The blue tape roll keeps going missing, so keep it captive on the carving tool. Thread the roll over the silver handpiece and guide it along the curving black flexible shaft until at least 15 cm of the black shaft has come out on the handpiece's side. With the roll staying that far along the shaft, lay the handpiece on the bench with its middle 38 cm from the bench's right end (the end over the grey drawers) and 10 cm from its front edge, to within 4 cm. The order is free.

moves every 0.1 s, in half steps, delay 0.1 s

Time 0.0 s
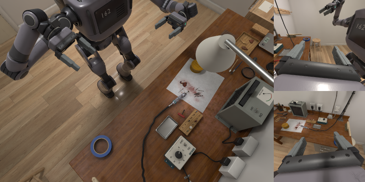C566 R448634341574550454457481412094e361658346 L531662407424507435437515576094e549696499

hold
R500504500 L500504500
R500516500e500516500 L500516500e500516500
R500530500e497530501 L500530500e500532500
R500542500e503544499 L500542500e500542500
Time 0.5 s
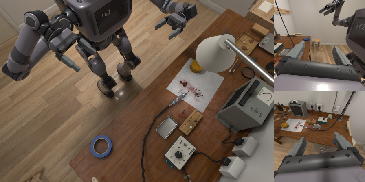C566 R448638341574550454457481412094e361662346 L531666407424507435437515576094e548700500

R500552500e508558497 L500550500e497546503
R500550500e505556498 L500552500e497544503
R500540500e500538500 L500540500e500538500
R500538500e500536500 L500538500e500538500
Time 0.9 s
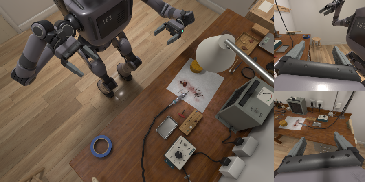C566 R448648341574549454457481412094e362673345 L530676407424507435437515576094e548709500

R500538500e500538500 L500538500e500538500
R500536500e500536500 L500538500e500538500
R500536500e497534501 L500536500e501538498
R500538500e497538501 L500538500e501538498
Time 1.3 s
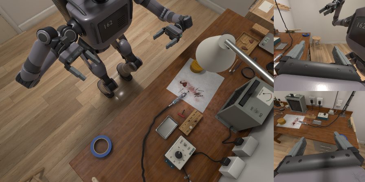C566 R448656341574549454457481412094e362681345 L530685407424507435437515576094e548718500

R500536500e497536501 L500536500e503538499
R500528500e490522503 L500526500e505534498
R500514500e490506504 L500512500e505520498
hold
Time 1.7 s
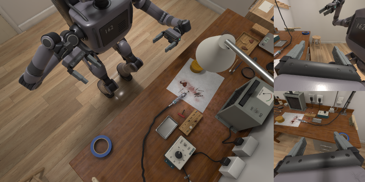C566 R448662341574549454457481412094e361686346 L531691407424507435437515576094e549725499

hold
hold
hold
R501508492497498503462
R504520480495496507500
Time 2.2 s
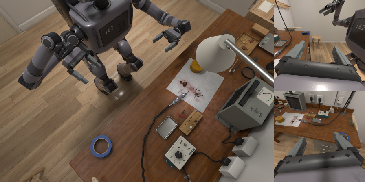C566 R448662341574549454457481412094e361686346 L530691407424507435437515576094e549725500

R506536464491494511500
R510548450485492515500
R513560436480490522500
R512568427476488527500
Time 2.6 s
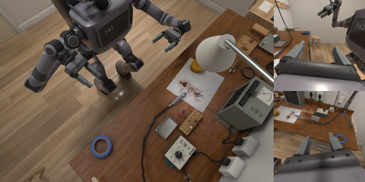C566 R449670334572552454464471411056e364695345 L531691407424507435437515576094e549725500

R507568425470484531500
R505568424468482537500
R502564425466478540500
R498558426465476544500
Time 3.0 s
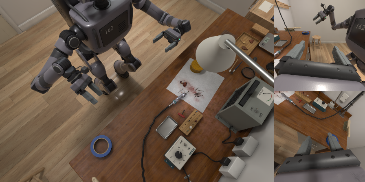C566 R451685317564559450484447417056e365703348 L530691407424507435437515576094e549725500

R494552430464474546500
R492546436466474547500
R492540441468472547500
R490534444470470548500
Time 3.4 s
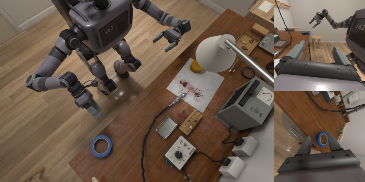C566 R450698300550566445526427437056e361693347 L530691407424507435437515576094e549725500

R487530447471470549500
R484528448474470548500
R485528453478470549500
R484526455479468552500
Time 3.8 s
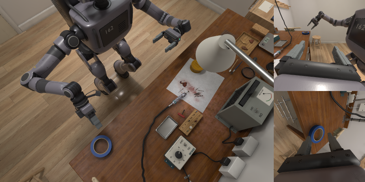C566 R447705288538571441565434462056e364691344 L530691407424507435437515576094e549725500

R483522456481466553500
R482522458481466551500
R483520458484466550500
R484518461488468551500
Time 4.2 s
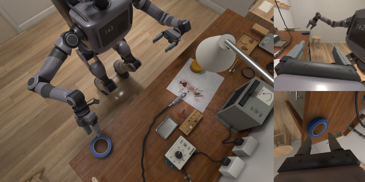C566 R443710278524575439592462490056e370694341 L530691407424507435437515576094e549725500

R484516465489470547500
R486514471490474539500
R489510478493482527500
R495506487497490518500
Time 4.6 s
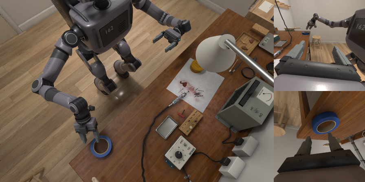C566 R440713272513577437599492510056e374695340 L530691407424507435437515576094e549725500

R498502495499494508500
hold
hold
hold
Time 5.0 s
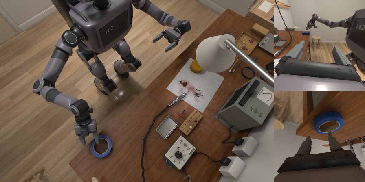C566 R439714270510577437599500516056e375695339 L531691407424507435437515576094e549725500

R499510493
R497522486500502500500
R499536480
R500544478
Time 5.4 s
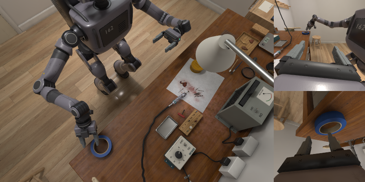C566 R439717268510577437599500515056e375695339 L530691407424507435437515576094e549725500

R500544478
R501536483
R503526488
R503520493
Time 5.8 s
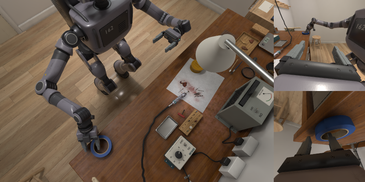C566 R439726264509577437599500515056e376698340 L530691407424507435437515576094e549725500

hold
hold
R500500500500502500460
R498500499500502500460
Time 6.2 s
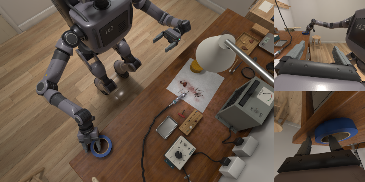C566 R439728263509577437599500514056e377699339 L530691407424507435437515576094e549725500

R500500500500500500460
hold
R500500500
R500500500500500500474
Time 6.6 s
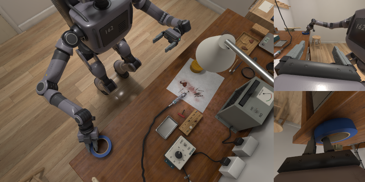C566 R439728263509577437599500514023e377699340 L531691407424507435437515576094e549725500

hold
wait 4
R500490500 L503502499501500498460
R503478503501500498500 L504502495501498498460
R516468519506502496500 L508504490502498496460
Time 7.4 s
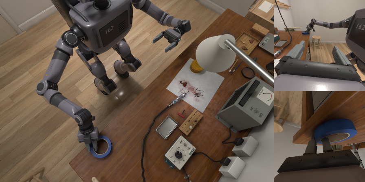C566 R439727263509577437599500514022e377699339 L531691407424508435437515576094e549725499

R532464537514504493500 L512506486501496492500
R550468557522506489500 L515508480502496490480
R565476574528508485500e550512488 L516508476503494488500
R572482583530510484500e556518490 L521510474503494486500
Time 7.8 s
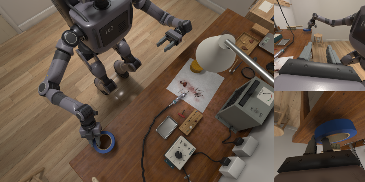C566 R448720273512583446599492510022e385699337 L534692403427513433436518574050e551722497

R574484584533510483500 L525512471504494484500
R574484584533510483500 L525512469504492484500
R573486586533510483500 L524512469504492484500
R575492587533510483500e545496495 L525510469504492484500
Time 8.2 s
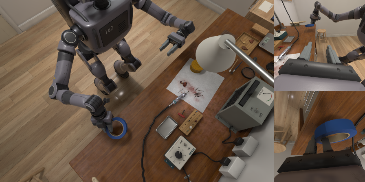C566 R464716292520592467598478499022e398702335 L539695397432523430434523571050e553718492

R575496587532510485500e535488495 L525510469504492484500
R575498587530508484500e532490496 L525512469504492484500
R575498587531508482500e533498498 L525512469504492484500
R575498587533510483500 L525510469504492484500
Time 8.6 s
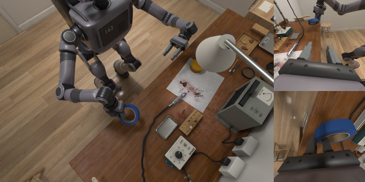C566 R479716309528595485594469487022e404700334 L544697390439532428433528569050e554715489

R574496589533510483500 L526510469505492483500
R575498587531510482500 L526512469505492483500
R575498587531508482500 L525512471504492484500
R577498588533508483500 L527512472504492484500
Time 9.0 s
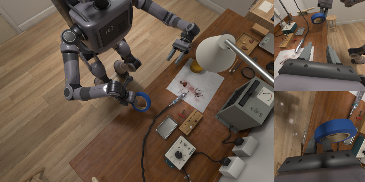C566 R496715328540591505588463471022e414703336 L550699384448542426433534566050e556711484

R575498585531510482500 L527510470502492484500
R574500584531510482500e546536530 L525510469504492484500
R573500586530508484500 L525510471504492484500
R575500587530508484500 L524508473503494486500
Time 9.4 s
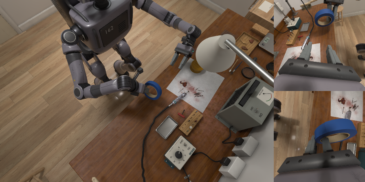C566 R513715347552582523581461456022e424709341 L555702377458550424434540563050e556708479

R574498584530510484500 L521508476503494488500
R571498579528510484500 L516506481503494488500
R565498574526508485500 L512506486502496490500
R549500555520506489500e529526536 L510502491
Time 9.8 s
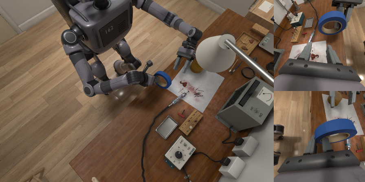C566 R529715366563569536573464442022e434716349 L560704372467555424435545561050e556705475

R531498534514504493500 L507502494501498498500
R515498517 L503502497501498498500
R503500503501500498500 L501500498
hold
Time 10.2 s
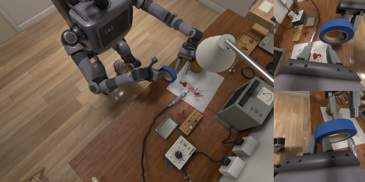C566 R537715374568561541569466436022e439720354 L562704370469557424436547561050e556704473

hold
L492502494
L484504487
L476504479
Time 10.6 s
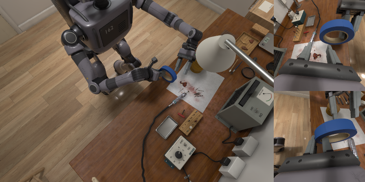C566 R537715374568560541569466436022e439720354 L560704369469557424436547561050e556704472

L470504473500498500500
L470504473
L476504475
L483502482
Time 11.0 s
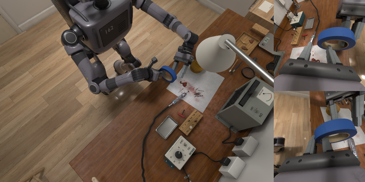C566 R537715374568561541569466436022e439720354 L554705363470557423435547560050e554704468

L487500488
L494500493
hold
hold
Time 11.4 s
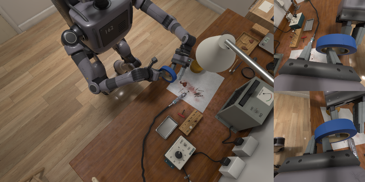C566 R537715374568560541569466436022e439720354 L552706361470557423435547560050e553704467

L499500502500500500460
L499500502500500500460
L502500501500500500460
L500500500500500500460
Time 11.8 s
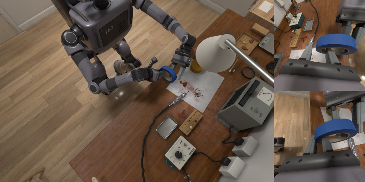C566 R537715374568560541569466436022e439720354 L552706361470557423435547560029e553704467

L503500499501500498490
L503500499499500497490
L503502499497500497490
hold
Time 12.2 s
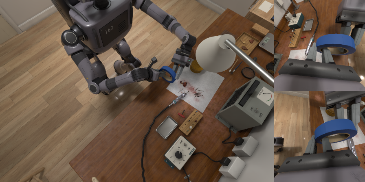C566 R537715374569560540568465436022e438720354 L552705361469557424435545561022e553704467

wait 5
R499498502502500501520
hold
hold
hold
hold
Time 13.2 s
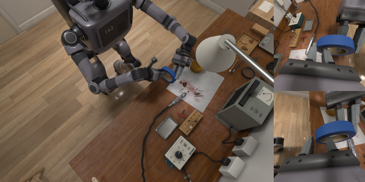C566 R537715374569560540568465436042e438720354 L553706361470557423435547560021e553705467

hold
R495500496
R487498488
R482498471502502501514
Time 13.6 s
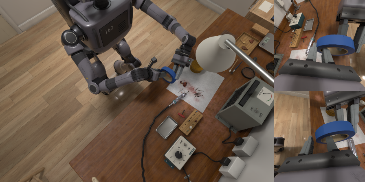C566 R536715374569560541568465436042e438720354 L552706361470557423435547560021e553705467

R480496453503506503500
R495494439506512507500
R521494428509522510500
R539496421510528513500
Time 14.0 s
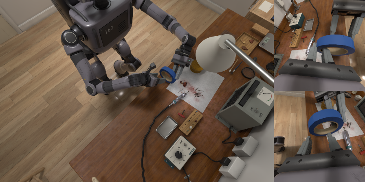C566 R536714360570562537563472428056e436717351 L552706361470557423435547560021e553705467

R545496417512530513500
R547502422512530513500
R551510428510528513500
R554516436509526510500
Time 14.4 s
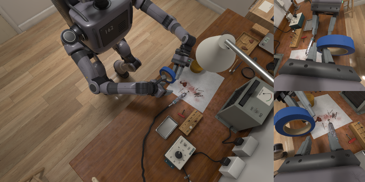C566 R544714345570566528550484415056e443709350 L552706361470557423435547560021e553705467

R554522442507524509500
R544524455505518509500
R533518468504514506500
R521510480
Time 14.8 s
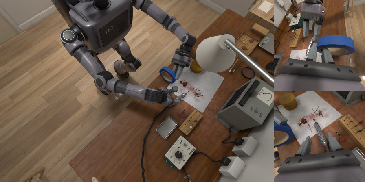C566 R555719333569569521536493407056e455696354 L552706361470557423435547560021e553705467

R509504493500504500500
hold
hold
hold
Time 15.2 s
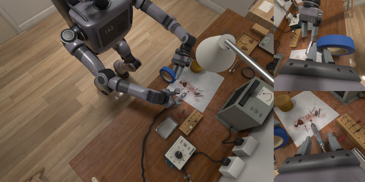C566 R556719332569569520535493406056e456695355 L552706361470557423435547560021e553705467

R500502500500500500494
R501506498
R501510498
R502510501
R502512501
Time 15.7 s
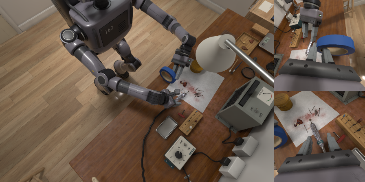C566 R556721332569569520535493406050e456695355 L552706361470557423435547560021e553705467

R500512500
R501510498
R501508498
R502508501
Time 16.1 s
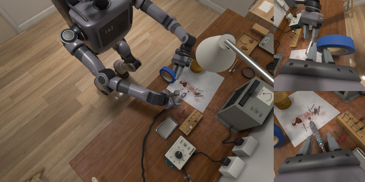C566 R557723332569569520535493406050e456696356 L552706361470557423435547560021e553705467

R500510500
R500510500
R501510498
R501510498
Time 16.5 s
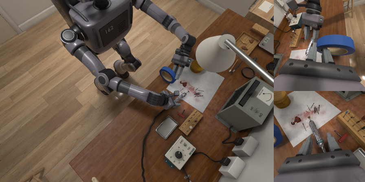C566 R557726332569569520535493406050e457696356 L552706361470557423435547560021e553705467

R500510500
R499510502
R500510500
R500510500
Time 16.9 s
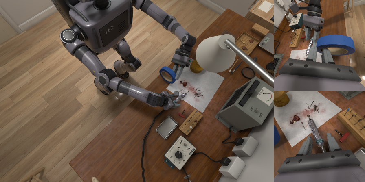C566 R557728332569569520535493406050e457697356 L552706361470557423435547560021e553705467

R500510500
R500500500
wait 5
R500500500500500500460
R500500500500500500460
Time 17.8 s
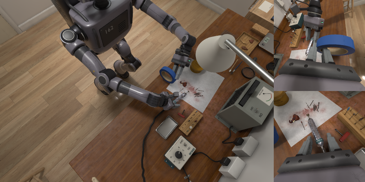C566 R557728332569569520535493406050e457697356 L552706361470557423435547560021e553705467

R500500500500500500460
hold
R500500500500500500490
R499502502500500500490 L500500500
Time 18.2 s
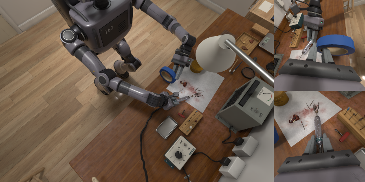C566 R557728332569569520535493406025e457697356 L552706361470557423435547560021e553705467

R499500502500500500490
R497494501
R497484501
R495466502
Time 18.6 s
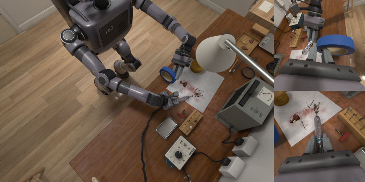C566 R556728332569569520535493406025e456698356 L552706361470557423435547560021e553705467

R494454504
R494460504
R494472504
R497484501
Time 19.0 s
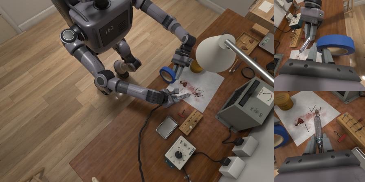C566 R555719333569569520535493406025e454696354 L552706361470557423435547560021e553705467

hold
R500498500
hold
R498498499
R492496499499496497500
